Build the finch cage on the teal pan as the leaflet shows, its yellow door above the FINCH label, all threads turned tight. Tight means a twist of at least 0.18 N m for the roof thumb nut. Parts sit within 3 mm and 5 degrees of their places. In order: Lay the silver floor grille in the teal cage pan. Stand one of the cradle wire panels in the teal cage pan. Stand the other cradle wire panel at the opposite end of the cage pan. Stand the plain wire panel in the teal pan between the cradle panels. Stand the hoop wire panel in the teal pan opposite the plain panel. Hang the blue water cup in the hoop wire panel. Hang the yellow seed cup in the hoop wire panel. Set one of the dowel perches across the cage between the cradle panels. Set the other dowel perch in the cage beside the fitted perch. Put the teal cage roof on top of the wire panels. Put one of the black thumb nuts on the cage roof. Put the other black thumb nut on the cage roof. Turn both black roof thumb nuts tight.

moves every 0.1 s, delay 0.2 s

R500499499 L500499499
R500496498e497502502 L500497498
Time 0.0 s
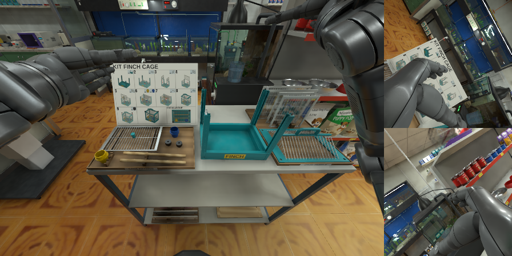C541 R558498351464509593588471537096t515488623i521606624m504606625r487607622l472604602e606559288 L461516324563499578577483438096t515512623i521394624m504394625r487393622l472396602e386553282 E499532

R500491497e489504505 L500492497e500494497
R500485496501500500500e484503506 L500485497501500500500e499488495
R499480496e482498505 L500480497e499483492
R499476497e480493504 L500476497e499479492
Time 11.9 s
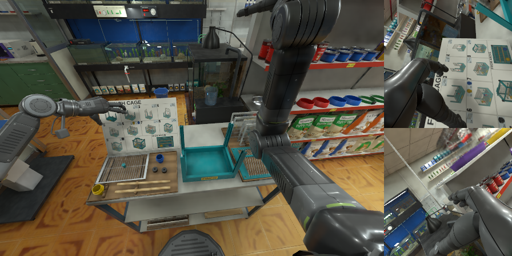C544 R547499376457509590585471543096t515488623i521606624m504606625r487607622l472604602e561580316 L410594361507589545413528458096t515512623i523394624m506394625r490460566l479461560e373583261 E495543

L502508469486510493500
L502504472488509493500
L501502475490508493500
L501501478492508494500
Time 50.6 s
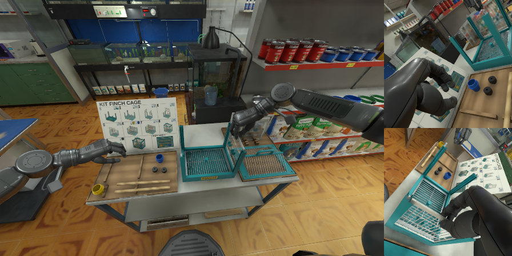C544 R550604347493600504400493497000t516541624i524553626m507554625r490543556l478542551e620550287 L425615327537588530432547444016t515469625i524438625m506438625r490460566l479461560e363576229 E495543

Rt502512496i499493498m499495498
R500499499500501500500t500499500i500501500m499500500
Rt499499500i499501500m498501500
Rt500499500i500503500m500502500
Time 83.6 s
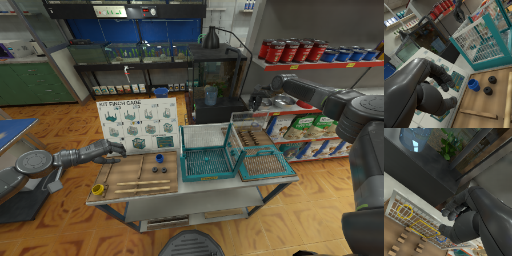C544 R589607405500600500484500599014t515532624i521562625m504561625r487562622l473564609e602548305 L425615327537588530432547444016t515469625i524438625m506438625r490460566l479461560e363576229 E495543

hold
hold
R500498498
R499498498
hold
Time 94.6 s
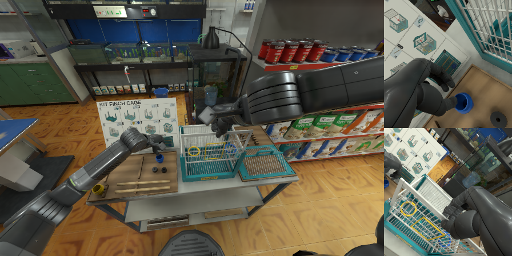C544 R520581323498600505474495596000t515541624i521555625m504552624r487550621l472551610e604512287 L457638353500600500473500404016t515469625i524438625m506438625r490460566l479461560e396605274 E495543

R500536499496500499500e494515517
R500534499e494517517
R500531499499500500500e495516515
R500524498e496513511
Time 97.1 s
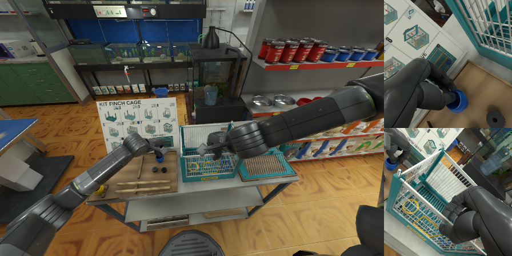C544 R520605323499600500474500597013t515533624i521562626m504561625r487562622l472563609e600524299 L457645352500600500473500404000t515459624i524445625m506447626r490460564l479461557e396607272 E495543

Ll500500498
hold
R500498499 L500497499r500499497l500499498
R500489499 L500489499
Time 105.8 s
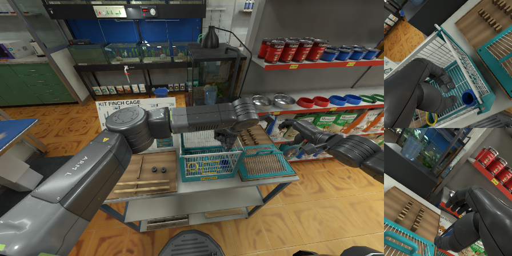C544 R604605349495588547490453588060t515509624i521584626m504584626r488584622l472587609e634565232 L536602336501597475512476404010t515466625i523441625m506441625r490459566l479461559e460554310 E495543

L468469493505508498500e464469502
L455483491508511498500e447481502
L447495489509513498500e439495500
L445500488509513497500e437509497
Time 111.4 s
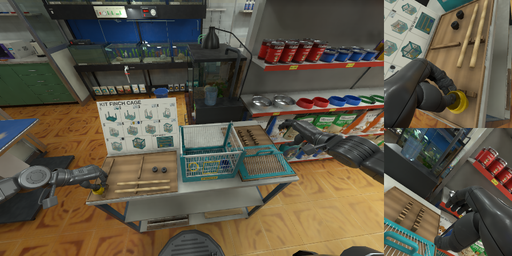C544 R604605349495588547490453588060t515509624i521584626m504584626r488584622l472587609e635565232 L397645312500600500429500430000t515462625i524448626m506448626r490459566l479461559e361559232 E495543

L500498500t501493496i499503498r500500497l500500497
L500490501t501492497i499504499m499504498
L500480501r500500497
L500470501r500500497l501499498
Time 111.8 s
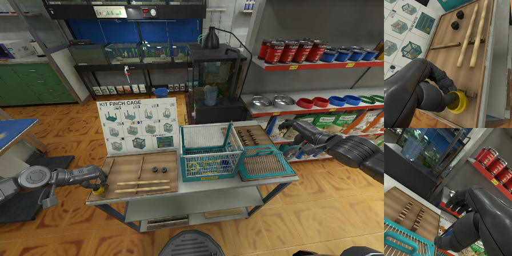C544 R604605349495588547490453588060t515509624i521584626m504584626r488584622l472587609e635565232 L397644312500600500429500430000t515461624i523448625m507448625r490459564l479461557e361558231 E495543

L501463500499501500500l501499498
L502455501498502501500r500500497l500499498
L503451502498503501500
L503448503498504501500r500499498l500500498
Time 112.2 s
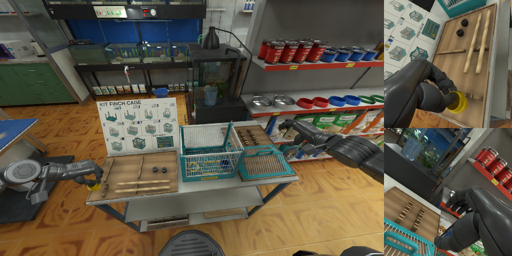C544 R604605349495588547490453588060t515509624i521584626m504584626r488584622l472587609e635565232 L398628312500600499428499431000t515461624i524449626m506448625r490460560l479460555e361556227 E495543

L505446503498504501500
L505446503498504501500
L505447503498505501500r500499499l500499499
L508448504497505501500
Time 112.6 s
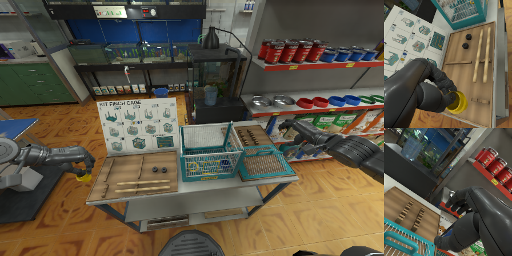C544 R604605349495588547490453588060t515509624i521584626m504584626r488584622l472587609e635565232 L399609312498600498425497434000t515461624i524449626m506448625r490459559l479460553e361555226 E495543

L513450505497505501500
Re501500500 L526461507497505501500e501491528
L539473509498506501500
L548486510498506501500
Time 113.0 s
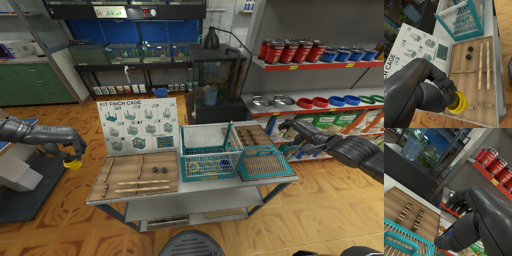C544 R604605349495588547490453588060t515509624i521584626m504584626r488584622l472587609e635565232 L406586314496600494420493441000t515461624i524449626m506448625r490458558l478459552e361553235 E495543

L552497511497505501500
L554501511497505501500
L553501511498505501500e512490542
L553501510499505501500e516488543
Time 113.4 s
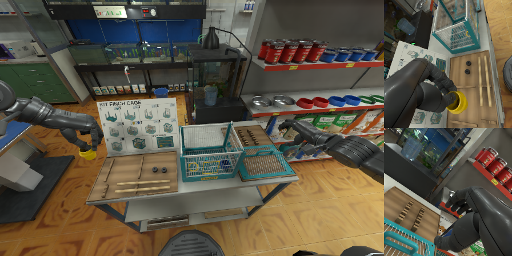C544 R604606349495588547490453588060t515509624i521584626m504584626r488584622l472587609e635565232 L424583317493599491416490447000t515461624i524449626m506448625r490458558l478459552e364549252 E495543

L553501510499504501500e520487544
L552501510498504501500
L552500510498505501500
L552501510498505501500
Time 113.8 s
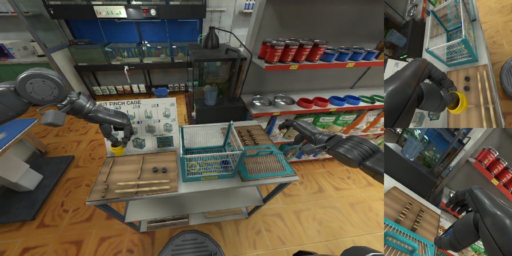C544 R604605349495588547490453588060t515509624i521584626m504584626r488584622l472587609e635565232 L447583321490599489413486453000t515461624i524449626m506448625r490458558l478459552e372544271 E495543

L552501510498504500500
L552501510499505500500e538492539
L552500509499505501500e541490536
L552500509499505501500e545491534
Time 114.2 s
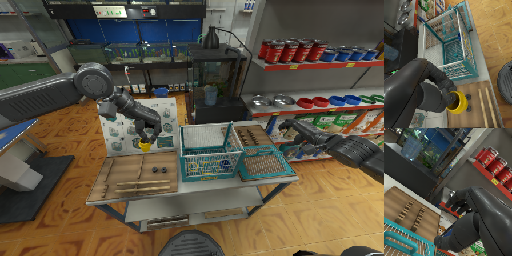C544 R604606349495588547490453588060t515509624i521584626m504584626r488584622l472587609e635565232 L472584326488598486410483461000t515461624i524449626m506448625r490458558l478459552e387541288 E495543

L552500509498504501500e547494531
L550500509498504501500e548496527
L549502509498505500500e548498523
L539508507499504500500e539502517
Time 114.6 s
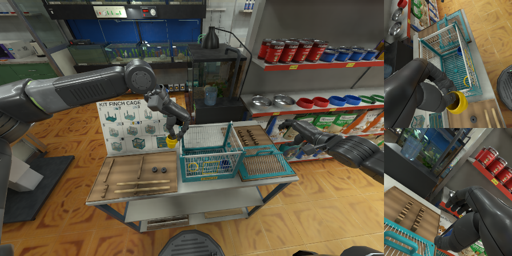C544 R604606349495588547490453588060t515509624i521584626m504584626r488584622l472587609e634565232 L491584329485598485408480467000t515461624i524449626m506448625r490458558l478459552e407538302 E495543

L525515504500502500500e525508511
L511517501
L502515500
L499509499
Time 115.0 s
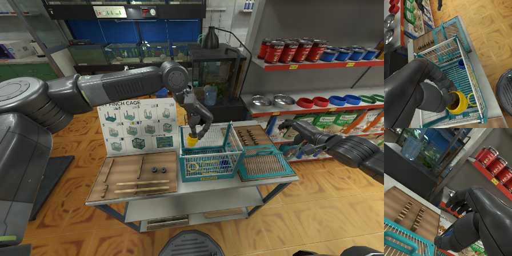C544 R604606349495588547490453588060t515509624i521584626m504584626r488584622l472587609e634565232 L506589332483597484407479472000t515461624i524449626m506448625r490458558l478459552e418540307 E495543

hold
hold
hold
hold
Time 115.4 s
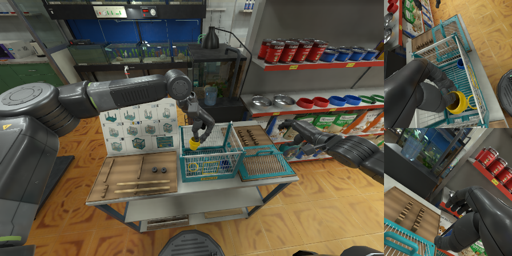C544 R604606349495588547490453588060t515509624i521584626m504584626r488584622l472587609e634565232 L507592332483597484406479471000t515461624i524449626m506448625r490458558l478459552e418542307 E495543

hold
L497498498t500493498i499504498
hold
hold
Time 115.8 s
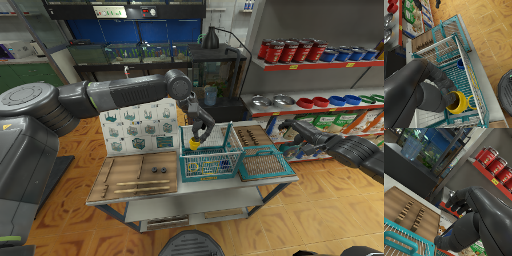C544 R604606349495588547490453588060t515509624i521584626m504584626r488584622l472587609e634565232 L507592331483597484406479471000t515461624i523449625m506448625r490458558l478459552e418542307 E495543

hold
L500508499500501500500
L500518499
L500526499
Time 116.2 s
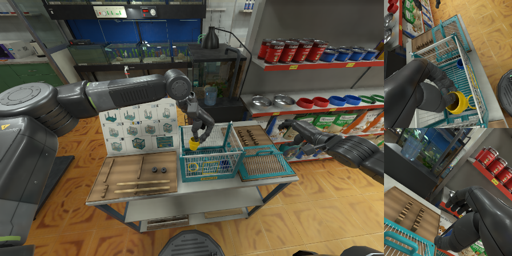C544 R604606349495588547490453588060t515509624i521584626m504584626r488584622l472587609e634565232 L507593331483597484406479472000t514461624i523450625m506448625r490458558l478459552e418542307 E495543

L499530499
L499537499e502515502
L499540499
L499537499
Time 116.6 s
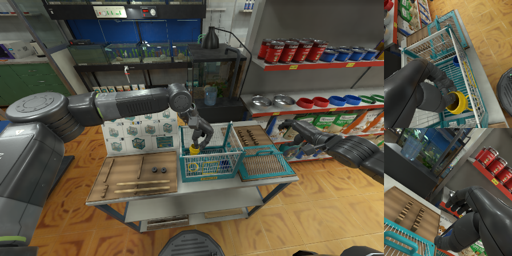C544 R604606349495588547490453588060t515509624i521584626m504584626r488584622l472587609e634565232 L507606331483597484406479472000t514461624i523450625m506448625r490458558l478459552e418549308 E495543

L499529499
L498524500
L498520499
L498516498
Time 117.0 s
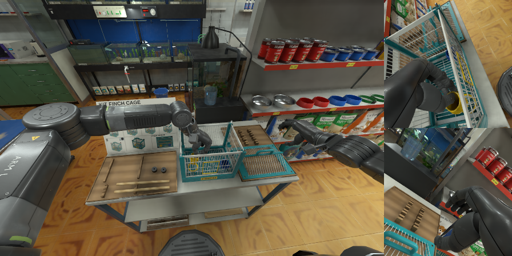C544 R604605349495588547490453588060t515509624i521584626m504584626r488584622l472587609e634565232 L507621331483597484406479472000t514461624i523450625m506448625r490458558l478459552e419556308 E495543

L498513497
L497512497
L497512497
L497512497
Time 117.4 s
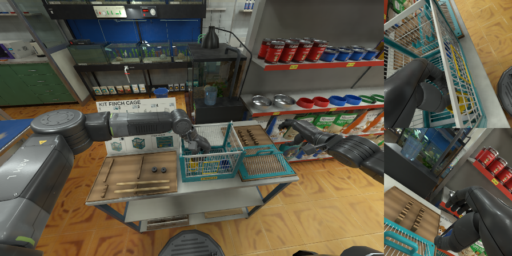C544 R604605349495588547490453588060t515509624i521584626m504584626r488584622l472587609e634565232 L506626330483597484406479472000t514461624i523450625m506448625r490458558l478459552e418560308 E495543

L497511497e501503500
hold
L499501499t501494499i499503499m500503499
Lt500498500i500501500m500501500
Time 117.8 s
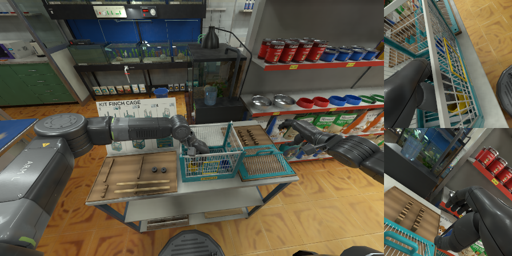C544 R604606349495588547490453588060t515509624i521584626m504584626r488584622l472587609e634565232 L505631330483597484406479472000t514461624i523450625m506448625r490458558l478459552e418562308 E495543

Lt500501500i500499500m500499500
Li500499500m500498500
Lt500502499i500498499m500497500
Lt500502500i500497500m500497500
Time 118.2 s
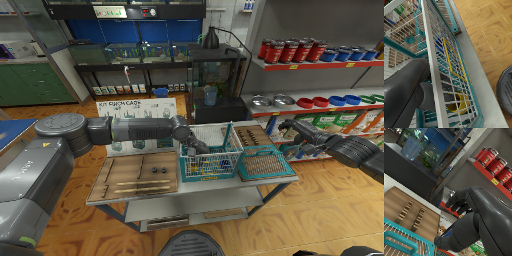C544 R604606349495588547490453588060t515509624i521584626m504584626r488584622l472587609e634565232 L505631329483597484406479472000t514463624i524448625m506447625r490458558l478459552e418562308 E495543

Lt500504500i500496500m500496500
hold
Lt500501500i500498500m500497500
Lt500499500i500497500m500497500r500501504l500501503
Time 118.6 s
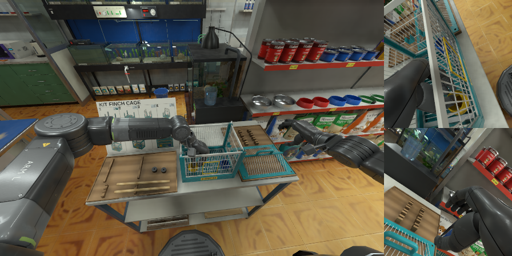C544 R604606349495588547490453588060t515509624i521584626m504584626r488584622l472587609e634565232 L505631329483597484406479472007t514466624i524445625m506444625r490458558l478459552e418562308 E495543

Lt501499500i500497500
Ll500501503
Lr500500502l500500503
Lr500500502l500500502
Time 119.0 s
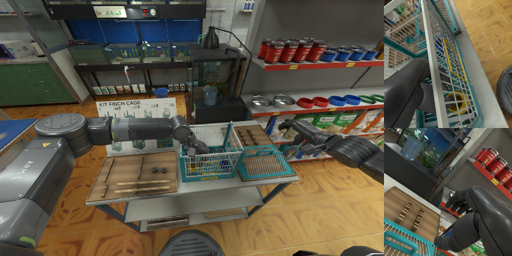C544 R604606349495588547490453588060t515509624i521584626m504584626r488584622l472587609e634565232 L505631329483597484406479472010t515466624i524442625m506441625r490459561l478460555e418562308 E495543

Lm501500500
L498499500r500500502l500500502
L495497499r500500502
L492495498
L494496498r500501502l501501501
